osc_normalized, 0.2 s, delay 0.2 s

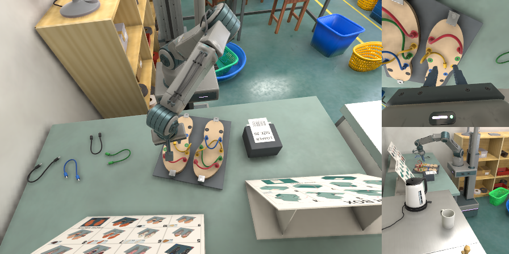R 515 -25 897, -25 -2 -97, 12 -99 -1, 38. Camera 884 64 1516, -57 -2 -82, 8 99 -8

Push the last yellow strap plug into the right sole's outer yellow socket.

[-0.023, -0.002, -0.069, -0.031, 0.252, -0.010, 0.32]
